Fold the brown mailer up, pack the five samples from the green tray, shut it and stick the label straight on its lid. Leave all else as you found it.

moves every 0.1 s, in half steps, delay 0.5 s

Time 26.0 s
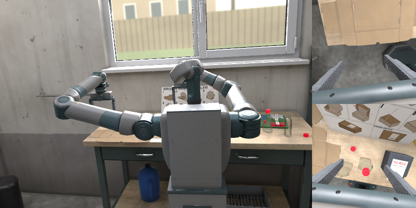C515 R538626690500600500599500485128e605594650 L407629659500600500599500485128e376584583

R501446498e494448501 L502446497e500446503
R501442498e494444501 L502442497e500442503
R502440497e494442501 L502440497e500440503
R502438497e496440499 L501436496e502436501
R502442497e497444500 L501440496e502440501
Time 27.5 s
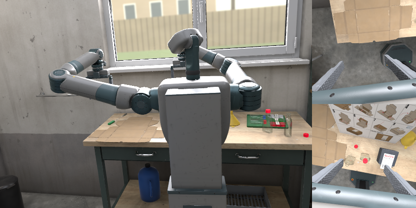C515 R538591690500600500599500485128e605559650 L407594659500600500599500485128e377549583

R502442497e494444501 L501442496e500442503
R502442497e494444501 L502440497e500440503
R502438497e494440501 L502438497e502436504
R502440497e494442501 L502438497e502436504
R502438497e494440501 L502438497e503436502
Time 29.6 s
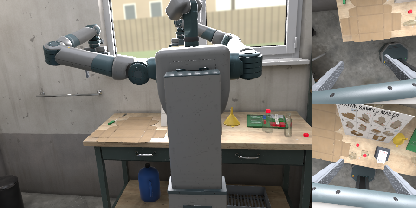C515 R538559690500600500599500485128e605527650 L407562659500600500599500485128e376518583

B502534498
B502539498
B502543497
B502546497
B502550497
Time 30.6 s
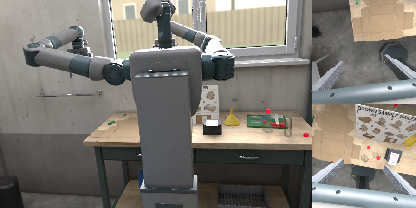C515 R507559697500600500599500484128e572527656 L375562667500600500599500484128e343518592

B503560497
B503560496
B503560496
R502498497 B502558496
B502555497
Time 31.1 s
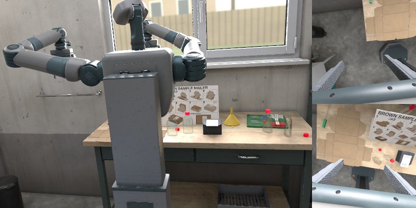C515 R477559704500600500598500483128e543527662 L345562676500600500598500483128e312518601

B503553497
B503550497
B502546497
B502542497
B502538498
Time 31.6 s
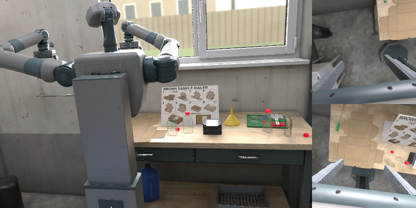C515 R451559710500600500598500481128e519527667 L319562684500600500598500481128e288518609

B502533498
B501528498
B501522499
B501516499
B500511499
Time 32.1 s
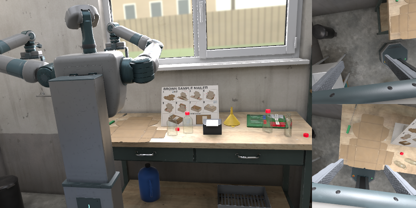C515 R426559717500600500598500480128e491527673 L293562692500600500598500480128e259517618

hold
hold
hold
hold
hold
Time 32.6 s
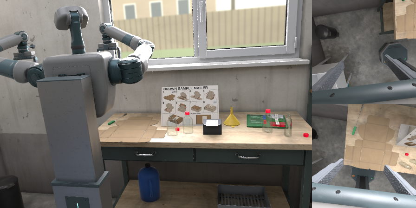C515 R416559720500600500598500480128e481527676 L283562696500600500598500480128e248517622

hold
hold
hold
hold
hold
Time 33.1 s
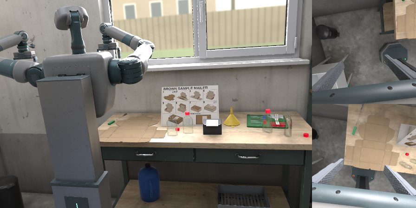C515 R416559719500600500598500480128e480527676 L283562695500600500598500480128e248518621

hold
hold
hold
R525526476500486500495e544498491
R552556454500470500491e589498482
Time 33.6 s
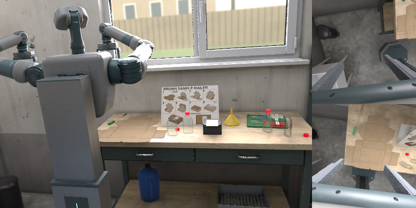C515 R416559719500600500598500480128e480527676 L283562695500600500598500480128e248518621

R575578436500460500500e623494470
R586588429500454500495e626486462
R585592426499454502500e621482456
R582592427497452500495e610502457
R580594427497454500500e604526458
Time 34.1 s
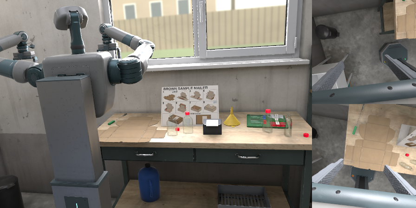C515 R418563717500600500599500486119e486527675 L283562696500600500598500480128e248518622

R580592427497452500495
R581592428497454500500
R582592427499452502495
R584592428500454500500
R582592427500452500496
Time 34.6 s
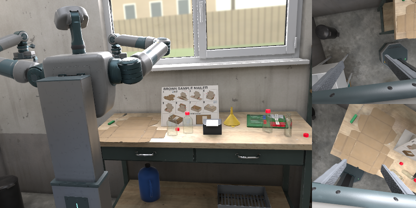C515 R433579705501600501599499514109e506525668 L283562695500600500598500480128e248518621

R581592428498454499500
R578592429498452499495
R580592430498454499500
R576586432500456500500
R556562449500468500500
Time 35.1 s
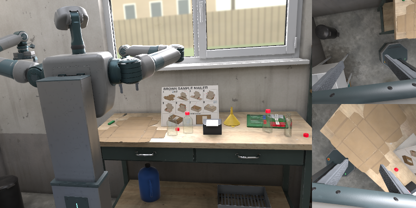C515 R451600691500600501588500548095e529539657 L283562695500600500598500480128e248518621

R533534470
hold
hold
hold
hold
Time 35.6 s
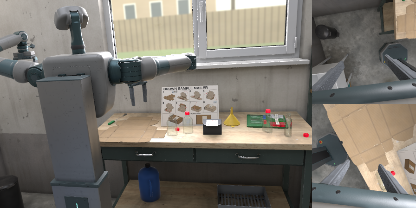C515 R466617678500600501569500573090e544550644 L283562695500600500598500480128e248518622

hold
R504498495
hold
L501502496
L501508496
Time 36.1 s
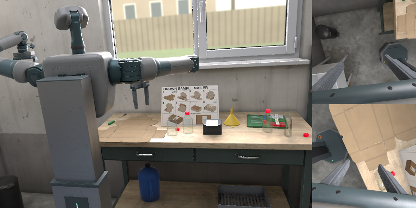C515 R467619677500600500566500575090e545551643 L283562696500600500598500480128e248518622

L501516496500498497500
L502524494499498494500e496518499
L502534494498498493500e492528497
L505544494499498492500e493534500
L509554494497500490500e492544501
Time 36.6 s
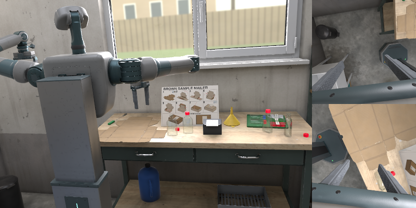C515 R467619677500600500566500575090e545551643 L283562695500600500598500480128e248518622

L515562494498500489500e494548505
L521570496497500488500e494556508
L531576498496502485500e494568511
L543582500496504485500e497574518
L554586501496506485500e502580524
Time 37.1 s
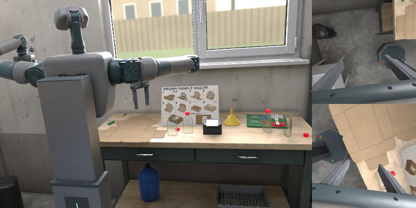C515 R467619677500600500566500575090e545551643 L283570695505600499598495481128e246526621

L566590502496508485500e506588532
L581590506495510484500e512592541
L596588509496512482500e520598550
L612584514498516483500e529600562
L629580514499520484500e539596574
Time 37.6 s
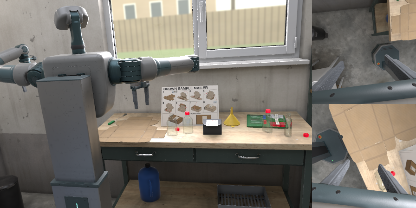C515 R467619677500600500567500575090e545551643 L290585696515599496597485479128e245539623

L639572514499524484500e546588579
L649564512500526487500e554576588
L658554509501530488500e562566594
L662544507503532490500e570554600
L664534501505534494500e574544601
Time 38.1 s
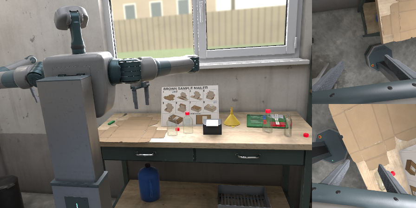C515 R467619677500600500567499575090e545551643 L308603698525596491592473472128e249557633

L664528495506536495500e582530604
L660520490507538498500e586516605
L655514486508538499500e588500603
L646508482510538503500e593488602
L635504476512538504500e595478596
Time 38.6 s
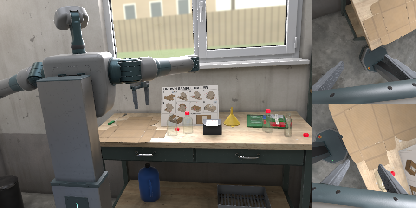C515 R467619677500600500567499575090e545551643 L339615701530594486582467454128e260570651

L624500475512536507500e593470590
L610500473514536508500e593462582
L598500473514534511500e592454577
L585500474514532511500e587448568
L572498474514530511500e581446558
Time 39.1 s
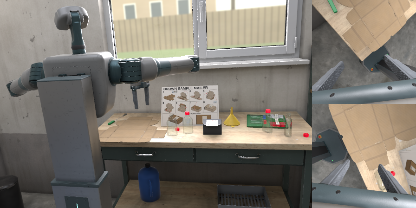C515 R467619677500600500567499575090e545551643 L369618699525595484567471432128e278570672

L558498476516528512500e577444550
L547498480515526514500e572446544
L538500483513524512500e570446537
L530500487512520511500e560450530
L521500488512518511500e552456524
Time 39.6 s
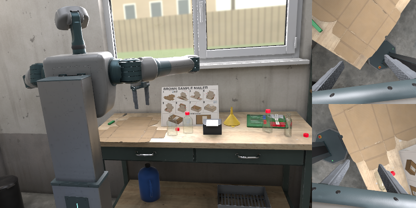C515 R467619677500600500567500575090e545551643 L389619695515598488551482416128e296561687

L517498490510514510500e543460520
L512498491508512509500e541466516
L508498493505508506500e529470512
Re499496502 L505498496505506504500
L502498497503504502500
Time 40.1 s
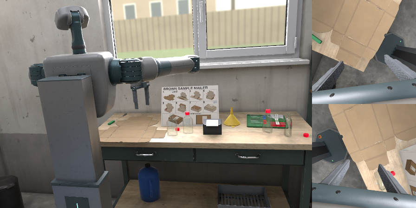C515 R467619677500600500566500575090e545551643 L397619692505600495538494408128e309550695

L500498497
hold
hold
hold
hold
